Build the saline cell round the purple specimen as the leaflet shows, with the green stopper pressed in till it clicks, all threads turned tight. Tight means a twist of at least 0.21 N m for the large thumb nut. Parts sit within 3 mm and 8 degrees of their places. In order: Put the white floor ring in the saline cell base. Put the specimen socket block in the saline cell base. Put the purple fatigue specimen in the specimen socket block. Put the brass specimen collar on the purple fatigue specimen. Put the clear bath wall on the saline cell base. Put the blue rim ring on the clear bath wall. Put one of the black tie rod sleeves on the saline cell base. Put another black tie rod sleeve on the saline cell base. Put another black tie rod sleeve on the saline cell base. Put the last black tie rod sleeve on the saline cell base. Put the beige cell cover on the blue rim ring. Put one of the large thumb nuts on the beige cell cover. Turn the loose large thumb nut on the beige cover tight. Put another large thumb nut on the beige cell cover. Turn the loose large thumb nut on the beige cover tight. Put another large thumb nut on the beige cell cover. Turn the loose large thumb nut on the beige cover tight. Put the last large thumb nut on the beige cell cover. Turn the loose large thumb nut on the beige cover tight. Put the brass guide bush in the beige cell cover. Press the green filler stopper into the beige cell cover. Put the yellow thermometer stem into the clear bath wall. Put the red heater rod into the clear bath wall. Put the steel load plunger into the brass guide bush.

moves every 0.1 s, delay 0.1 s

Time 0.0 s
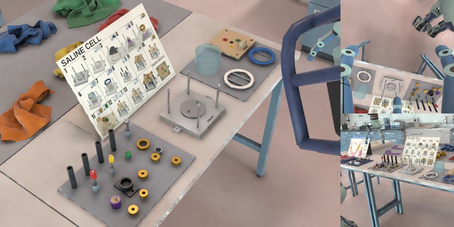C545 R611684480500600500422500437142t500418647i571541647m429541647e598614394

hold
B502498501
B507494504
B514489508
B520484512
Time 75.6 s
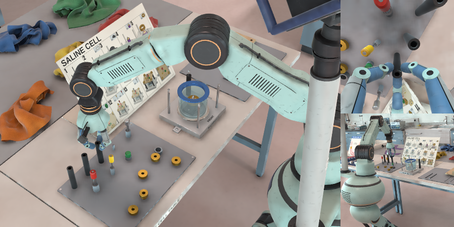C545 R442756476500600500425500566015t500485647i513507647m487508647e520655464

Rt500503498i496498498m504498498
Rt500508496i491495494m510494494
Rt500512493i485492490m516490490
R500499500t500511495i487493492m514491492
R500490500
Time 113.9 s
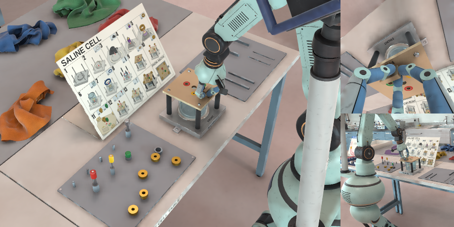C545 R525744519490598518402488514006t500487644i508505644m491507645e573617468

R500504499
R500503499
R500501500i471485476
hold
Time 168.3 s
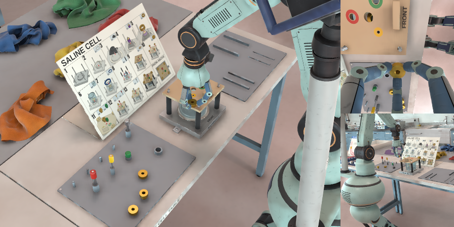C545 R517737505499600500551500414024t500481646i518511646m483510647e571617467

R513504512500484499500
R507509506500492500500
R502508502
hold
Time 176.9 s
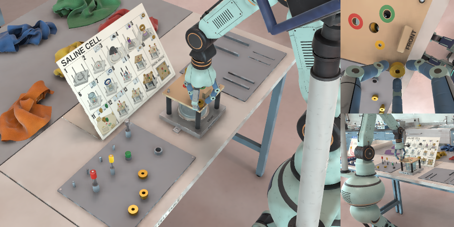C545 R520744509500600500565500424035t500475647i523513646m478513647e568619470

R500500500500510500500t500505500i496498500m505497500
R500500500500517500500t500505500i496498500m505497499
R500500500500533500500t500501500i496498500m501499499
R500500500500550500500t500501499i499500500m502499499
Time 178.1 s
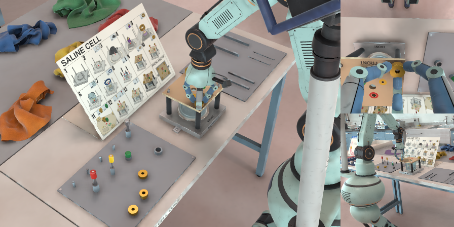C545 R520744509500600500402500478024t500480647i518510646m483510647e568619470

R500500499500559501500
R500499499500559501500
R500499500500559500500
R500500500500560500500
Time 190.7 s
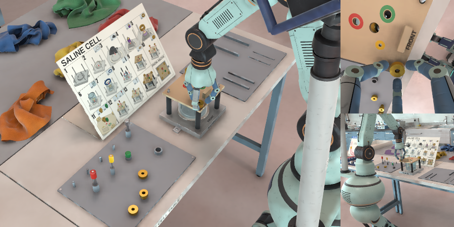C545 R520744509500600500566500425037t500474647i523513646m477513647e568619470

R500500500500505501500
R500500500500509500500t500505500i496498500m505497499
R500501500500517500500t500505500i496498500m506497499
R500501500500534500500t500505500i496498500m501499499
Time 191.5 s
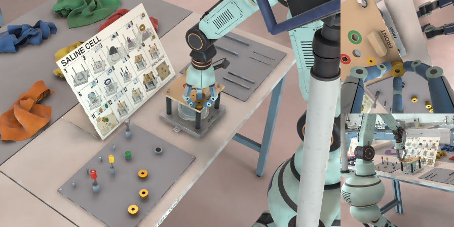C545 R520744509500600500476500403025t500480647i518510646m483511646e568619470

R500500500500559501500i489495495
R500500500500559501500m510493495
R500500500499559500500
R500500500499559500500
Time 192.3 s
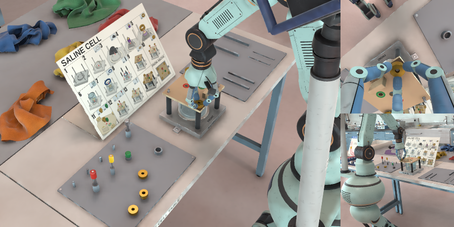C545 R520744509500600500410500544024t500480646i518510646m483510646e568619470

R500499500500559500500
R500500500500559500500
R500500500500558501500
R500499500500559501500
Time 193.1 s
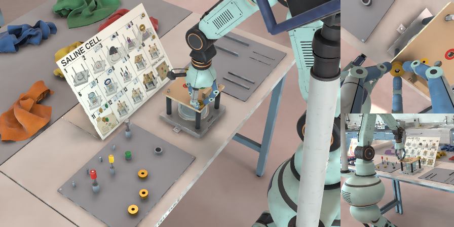C545 R520744509500600500561500579024t500480646i518510646m483510646e568619470

R500500500500559501500
R500500500500559500500
R500500500500559500500
R500500500500559500500
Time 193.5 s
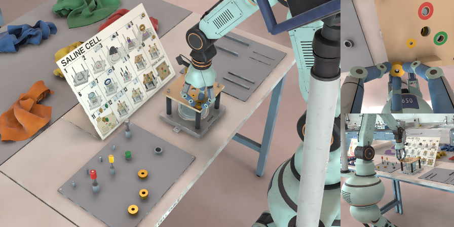C545 R520744509500600500600500503024t500480646i517510646m482509647e568619470

R500500500500556500500i491495496m511493495
R500500500500534500500
R500500500500512500500
hold
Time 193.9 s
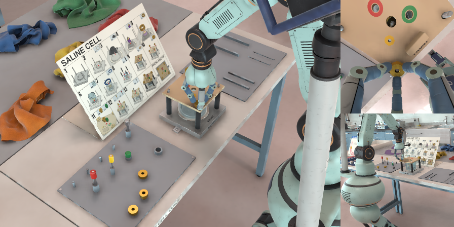C545 R520744509500600500588500452023t500480646i517510646m482510647e568619470

hold
R500499500500498500500t500506497i493496497m508495496
R500498500500495500500t500502499i498499499m503498499
R500498500500487500500t500499500i501501500m499501500
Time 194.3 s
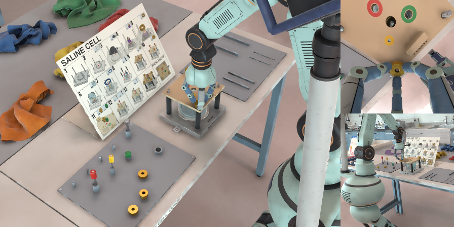C545 R520743509500600500589500455022t500481645i516509645m483509646e569619470

R500498500500478500500t500495501i504502500m497502500
R500499501500463500500t500493501i506503501m495504501
R500500501500449500500m494503500
R500500500500442500500t500497500m496502500
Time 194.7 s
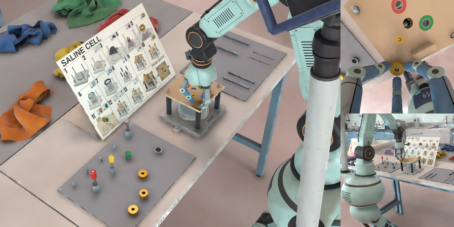C545 R520743509500600500600500507032t500475646i520512646m479512647e569619470

R500500499500442500500i502501501
R500502500500443500500t500499500m499501500
R500503500500442500500m500501500
R500500500500441500500i501500500
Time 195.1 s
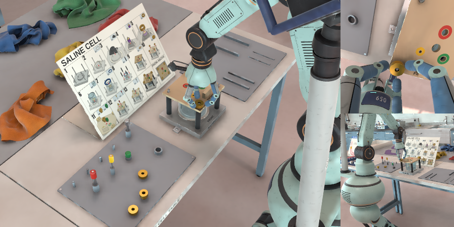C545 R520743509500600500550500587036t500474646i522513647m477513647e569619470

R500498500500441500500
R500498500500441500500
R500499500501442500500
R500500500501441500500
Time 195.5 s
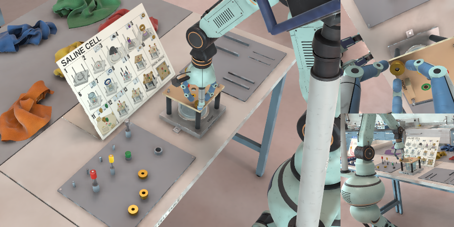C545 R520743509499600500475500597036t500474646i523513647m477513647e569618469

R500500500500442499500
R500500500500441499500
R500501500500441500500
R500502500500441500500
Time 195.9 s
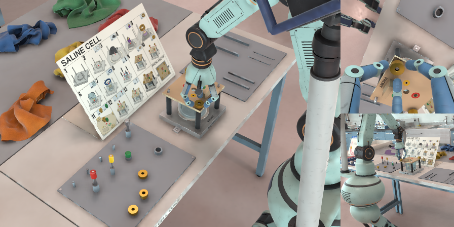C545 R520743509500600500409499542036t500474646i523513647m477513647e569618470

R500503500500442499500
R500503500500441499500
R500503500500442500500
R500503500500442500500
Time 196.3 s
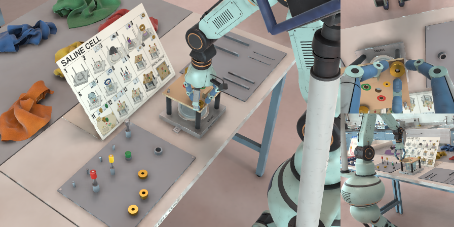C545 R520744509500600500410500457036t500474646i523513647m477513647e568619470

R500503500500441500500
R500501500500442500500
R500500500501442500500
R500500500501441500500
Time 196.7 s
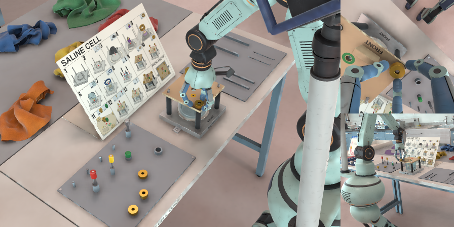C545 R520745509500600500476500403036t500474646i523513647m477513647e568619471

R500500500500441500500
R500500500500442500500
R500501500500446500500
R500500500500466500500
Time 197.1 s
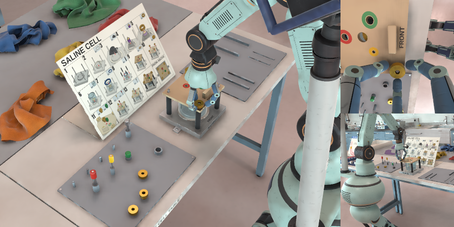C545 R520745509500600500557500418036t500474646i523513647m477513647e568619471

hold
hold
hold
R500501500500502500500t500504500i496498500m504497500
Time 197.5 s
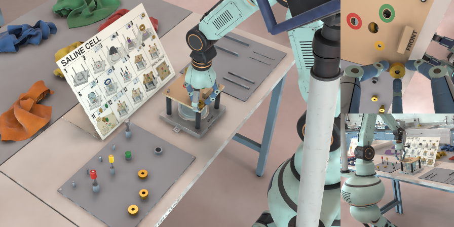C545 R520745509500600500566500425036t500474646i523513647m477513647e568619471

R500501500500504500500
R500500500500509500500t500504500i496498500m504497500
R500500500500517500500t500504500i496498500m505498500
R500500500500531500500t500504500i496498500m505498500
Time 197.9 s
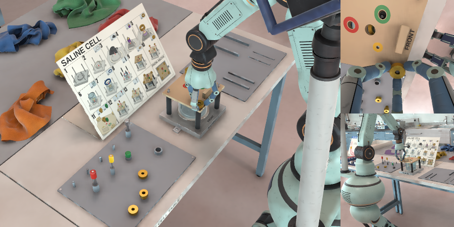C545 R520745509500600500554500416028t500478646i519511647m481511647e568619471

R500500500500544500500t500504500i499500500m501500500
R500500500500550500500t500507497i490495495m509493495
R500500500500551500500t500514493i480489488m519487488
R500500500500553500500t500520489i472485482m526483482
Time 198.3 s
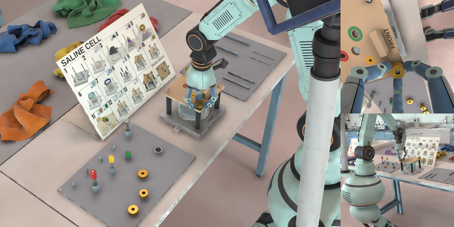C545 R520745509500600500486500401024t500480646i518510646m483511647e568619471

R500500500500551500500i474486483
R500499500500551500500
R500499500500551500500
R500499500500552500500
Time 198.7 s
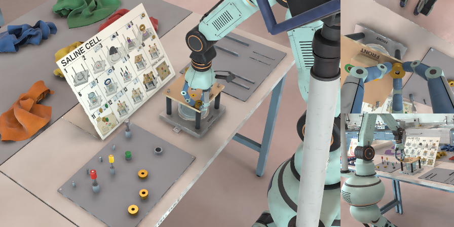C545 R520745509500600501421500439023t500481646i517509646m483510646e568619471

R500499500500551501500
R500499500500542501500
R500499500500531500500
R500499500500527500500
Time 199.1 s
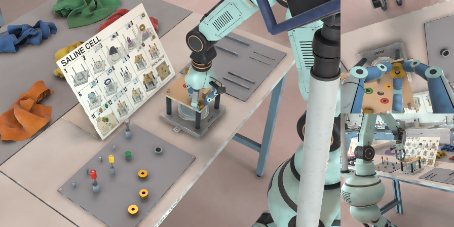C545 R520745509500600501400500497023t500481646i517509646m484510646e568619471

R500499500500526500500
R500499500500525500500
R500499500500526501500i474488484m524483484
R500499500500526501500
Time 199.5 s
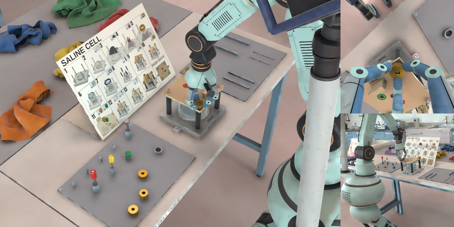C545 R520745509500600501406500535023t500481646i518509646m484511646e568619471

R500499500500524500500
R500499500500514500500
hold
R500499500500501500500
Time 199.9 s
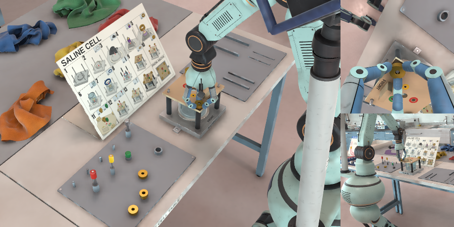C545 R520745509500600501416500555023t500481646i518509646m484511646e568619471

Ri473489484m523482484
hold
hold
hold
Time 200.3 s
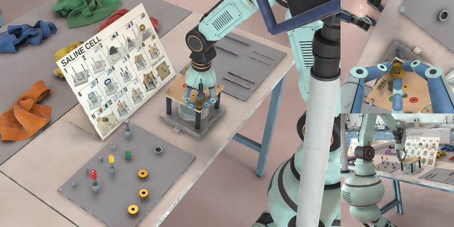C545 R520745509500600500416500555023t500481646i517509646m484510646e568619471

R500498501
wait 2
R500498500500498500500t500515493i479491489m518486489
R500498500500495500500t500505498i492497497m506495497
R500498501500488500500t500499500i501500500m499501500
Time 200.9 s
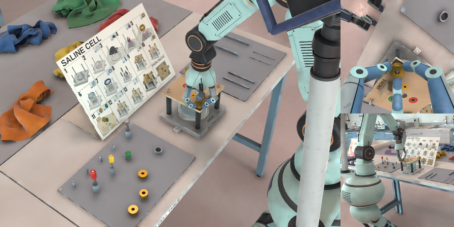C545 R520745509500600500414500552024t500480646i518510646m483510646e568619471

R500498501500479500500t500497500i503501500m498502500
R500499500500465500500t500496500i504502500m497503500
R500500500500452500500
R500500500500446500500
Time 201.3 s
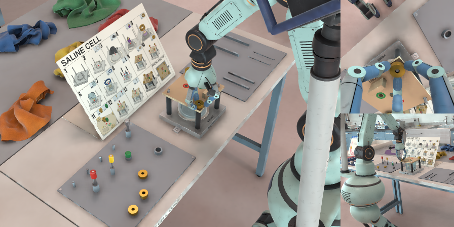C545 R520745509500600500400500503032t500476646i521512647m480512647e568619471

R500500500500445499500t500499500m498501500
R500500500500443499500t500499500i501501500m498501500
R500500500500444500500t500499500
R501500500500444500500t500499500m498500500
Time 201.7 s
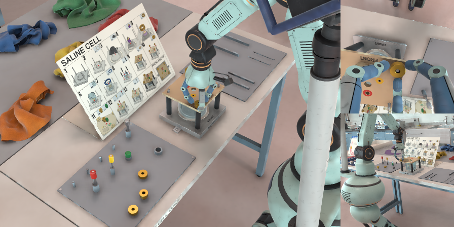C545 R520745509500600500431500428035t500475646i522512647m478513647e568619471

R501500499500448500500t500499500m499500500
R500501500500467500500
R499501500500488500500
R500500500
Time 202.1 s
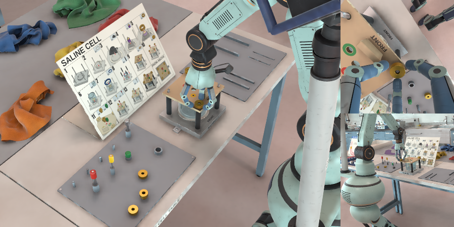C545 R520745509500600500474500403036t500474646i523513647m477513647e568619471

hold
hold
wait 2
R500501500
hold
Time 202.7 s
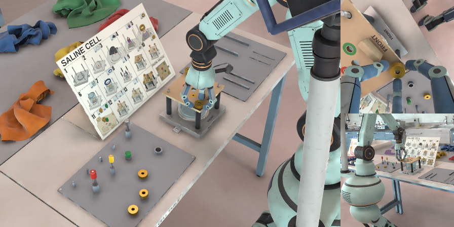C545 R520745509500600500474500403036t500474646i523513647m477513647e568619471

hold
hold
R499500500500502500500t500505500i495498500m505497500
R499500500500504500500
R500500500500509500500i495498500
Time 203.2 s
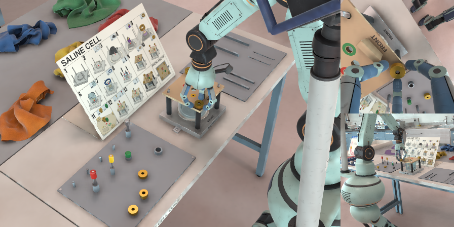C545 R520745509500600500472500404032t500476646i521512647m479512647e568619471

R500500500500515500500t500505500i495497500m505497500
R500500500500521500500t500505500i500500499m502498500
R500500500500526500500t500501500i498499499m502498499
R500500500500529500500t500508496i487494494m511493494
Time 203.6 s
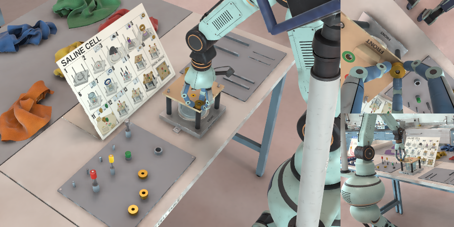C545 R520745509500600500449500414026t500480647i520510647m482511648e568619471

R500500500500529500500t500514492i478489488m519488488
R500500500500528500500t500515492
R500499500500528500500t500516492i475491487m520485487
R500499500500529500500t500517491i474492486m520483486
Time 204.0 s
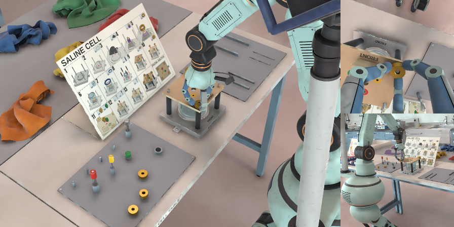C545 R520745509500600500414500448024t500481646i520507646m485513646e568619471

R500499500500529500500t500518490i471492484m521480484
R500499500500529500500t500519490i470492483m521479484
R500499500500529500500i469493483
R499499500500529501500m521478483
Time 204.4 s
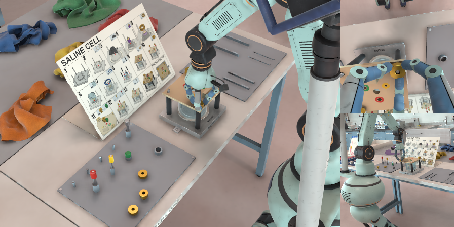C545 R520745509500600500401500483023t500481646i519506646m486513646e567619471

R499499500500527501500
R500499500500521500500i469495484m520477484
R499499500500514500500
R499499500500511500500i468496483m519475483
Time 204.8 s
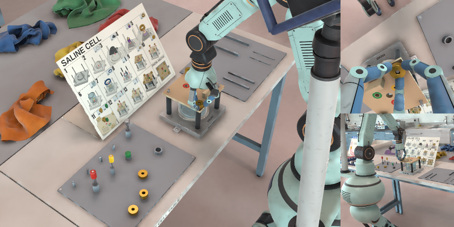C545 R520745509500600500402500518023t500481646i519506646m486514646e568619471

R500500500500499500500
Ri468497483m518474483
hold
hold
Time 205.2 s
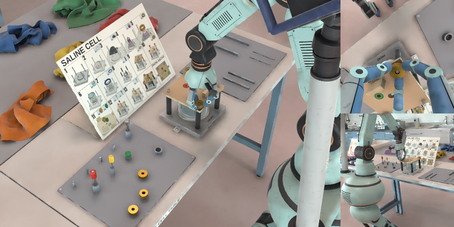C545 R520745509500600500402500518023t500481646i518508646m485512646e567619471

hold
R500500500500505500500
R500500501500508500500
R500500501500510500500
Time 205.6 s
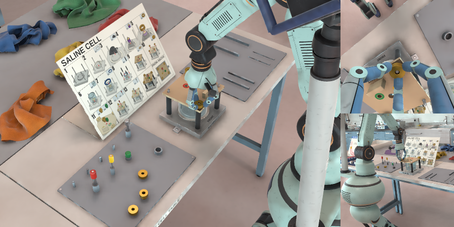C545 R520745509500600500403500523023t500480646i517509646m485511646e567619471

R500500500500510500500
R500500500500507500500i470495483m519475483
hold
hold
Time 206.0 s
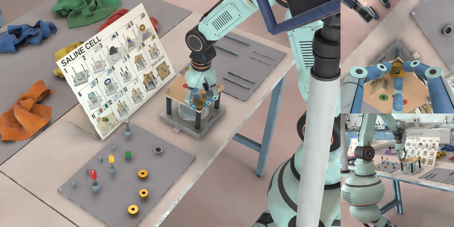C545 R520745509500600500405500531023t500480646i517509646m484511646e567619471

R501499500t501515492i477492488m518483487
R501497500t500505498i491499497m505493497
R500490500t500499500i501501500m499501500
R500482499t500497500i502502500m497501500
R496477495500500500500t500495500i504502500m496502500
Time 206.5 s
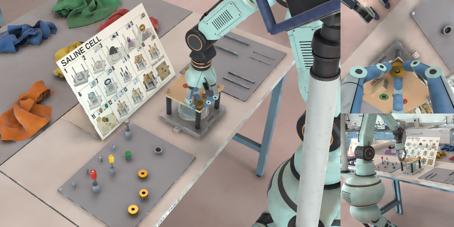C545 R520743509500600500405500532024t500480646i518510646m484511646e570618469

R490480489500497500500t500492500i508505500m491504500
R481488481500494500500t500493500
R474497473500490500500
R470505468500486500500
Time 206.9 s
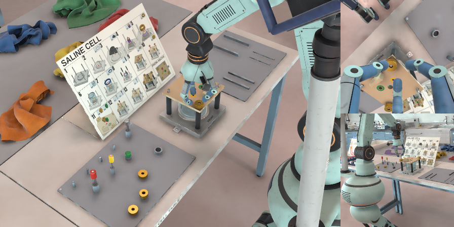C545 R514736503500600500403500526040t500472646i524514646m476514646e570617466

R468510465499484500500t500499501
R468514465499483500500
R469515467499483501500
R468517466499482501500
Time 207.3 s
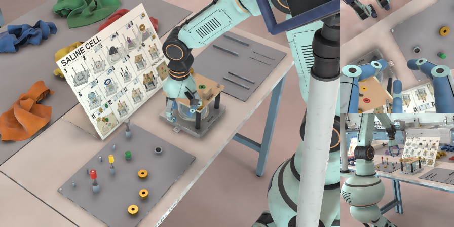C545 R500740488501600500400501502043t500470647i526515646m475515646e561620465

R468518466500482501500
R469521466500482501500
R469523466499484501500
R471526468499486500500
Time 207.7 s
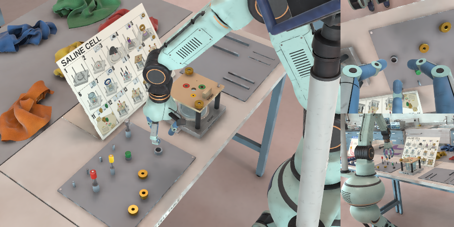C545 R487749473500600501403501475043t500470647i526515646m475515646e548627462

R474528472500489500500
R480530479500493501500
R487528487499496501500
R494523494
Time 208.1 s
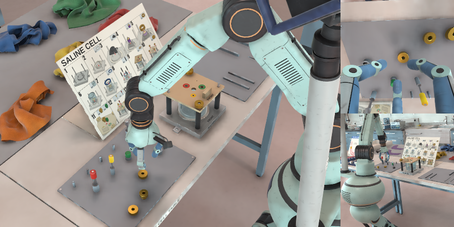C545 R476761462501600501408501462043t500470647i526515646m475515646e535636459

R498517498
R500509500
hold
hold
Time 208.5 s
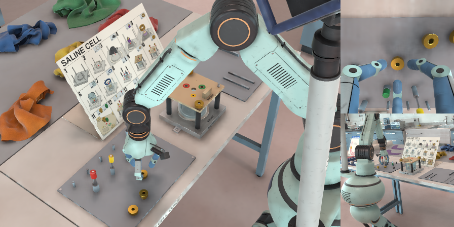C545 R475767462500600500408500461043t500470647i526515646m475515646e533638459

R500500500
R500502500
R501507498
R501513497
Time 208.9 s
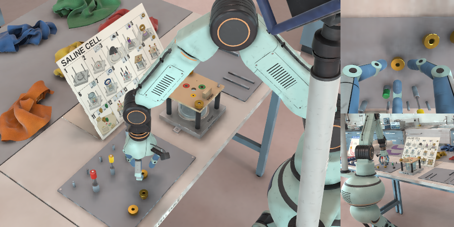C545 R476769461500600500408500461043t500470647i526515646m475515646e532639459

R501514498
R500512500
R500507500
R500502500
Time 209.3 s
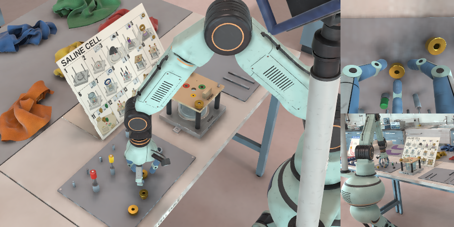C545 R476774461500600500408500461043t500470647i526515646m475515646e529641459

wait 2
Rt500506500i497498501m503498501
hold
Ri496498500m503498500
Rt500506500i495497500m505497500
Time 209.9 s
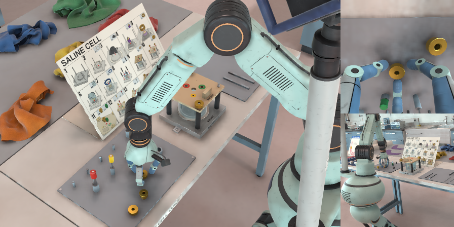C545 R476774461500600500408500461037t500475647i524513647m477514647e529641459

Rt500505500i495497500m505497500
Rt500505500i495497500
Rt500501500i495497500m505497500
Ri497498499m500499499
